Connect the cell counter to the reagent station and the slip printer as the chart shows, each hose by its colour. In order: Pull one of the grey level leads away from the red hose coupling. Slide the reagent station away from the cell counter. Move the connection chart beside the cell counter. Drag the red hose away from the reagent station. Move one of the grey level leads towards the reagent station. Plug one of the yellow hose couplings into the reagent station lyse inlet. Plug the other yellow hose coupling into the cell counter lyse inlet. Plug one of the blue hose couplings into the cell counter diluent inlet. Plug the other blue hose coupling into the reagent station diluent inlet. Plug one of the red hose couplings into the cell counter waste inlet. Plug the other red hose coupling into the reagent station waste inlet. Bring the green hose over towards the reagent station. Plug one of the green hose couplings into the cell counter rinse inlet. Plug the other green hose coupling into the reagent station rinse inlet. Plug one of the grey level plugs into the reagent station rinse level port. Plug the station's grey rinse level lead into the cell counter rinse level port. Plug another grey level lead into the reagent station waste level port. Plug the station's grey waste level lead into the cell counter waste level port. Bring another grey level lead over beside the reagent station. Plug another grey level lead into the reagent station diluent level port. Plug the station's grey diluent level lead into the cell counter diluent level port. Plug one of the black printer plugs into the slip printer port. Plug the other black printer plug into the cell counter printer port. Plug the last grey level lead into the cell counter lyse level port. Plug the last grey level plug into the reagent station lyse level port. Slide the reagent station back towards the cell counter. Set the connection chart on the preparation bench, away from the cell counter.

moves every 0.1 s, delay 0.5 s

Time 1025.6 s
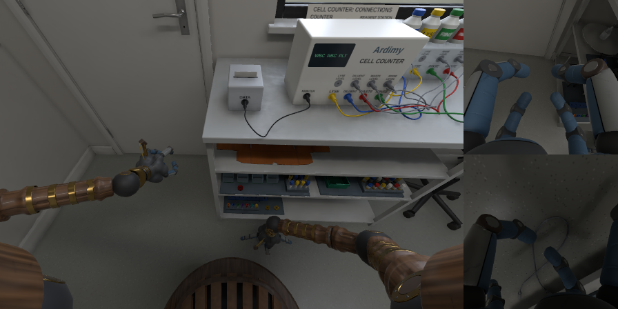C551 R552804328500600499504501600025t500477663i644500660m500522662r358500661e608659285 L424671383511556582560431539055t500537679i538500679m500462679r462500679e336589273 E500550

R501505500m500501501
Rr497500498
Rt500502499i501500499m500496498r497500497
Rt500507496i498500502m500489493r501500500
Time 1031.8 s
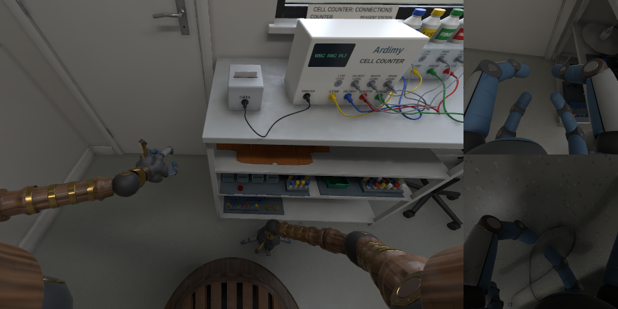C551 R553811328500600500497500600022t500479663i645500658m500521663r355500658e604661285 L424671383512556582560431539055t500537679i538500679m500462679r462500679e336589273 E500550

Rm500500501
hold
hold
Rt500504501m500496501
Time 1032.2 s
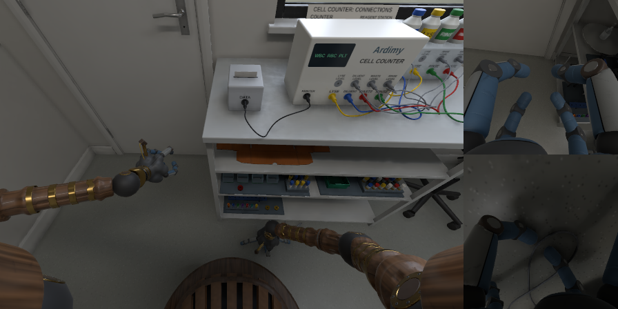C551 R553814328500600500497500600022t500479662i645500658m500521662r355500658e601662285 L424671383512556582560431539055t500537679i538500679m500462679r462500679e336590273 E500550

hold
Rt500504500m500495500
R501503499t500505500m500495500
Rt500505500m500495500
hold
Rt500504501m500496501
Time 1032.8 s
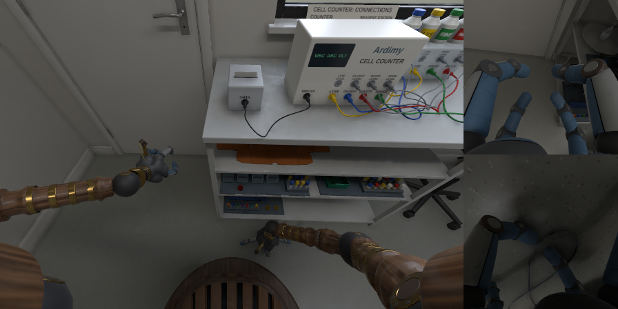C551 R553814329500600500497500600017t500482663i645500658m500519663r355500658e601662285 L424671383512556582560431539055t500537679i538500679m500462679r462500679e336590273 E500550

Rt500504501m500496501
Rt500504501m500496501
Rt500504501m500496501
Rt500504501m500496501
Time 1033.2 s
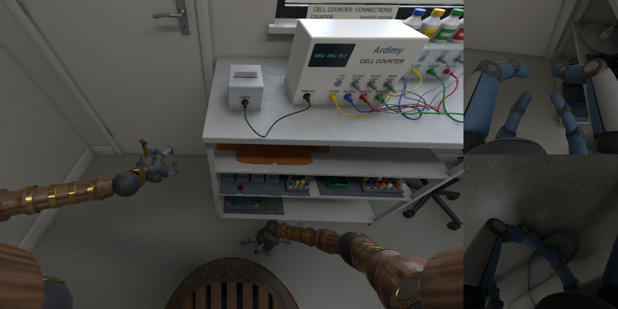C551 R553815329500600500497500600007t500487662i645500658m500514662r355500658e601662285 L424671383512556582560431539055t500537679i538500679m500462679r462500679e336590273 E500550

Rt500504501m500496501
Rt500505501m500494501
Rt500502498i500500501m500497498
Rt500504496i496500503m500493495r502500502
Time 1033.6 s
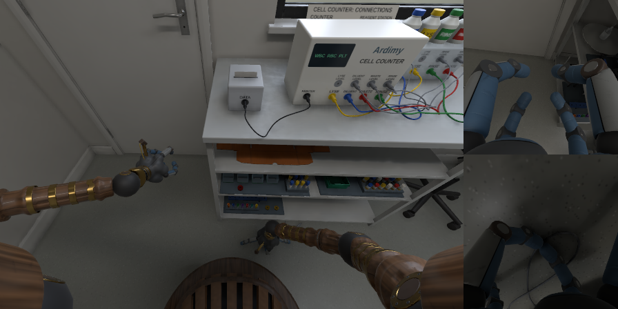C551 R553814329500600500497500600000t500492662i645500658m500510662r355500658e601662285 L424671383512556582560431539055t500537679i538500679m500462679r462500679e336590273 E500550

R500505499t500506495i492500506m500491493r507500506
Ri492500506m500491495r510500508
Ri492500506r510500508
Ri492500506r508500506
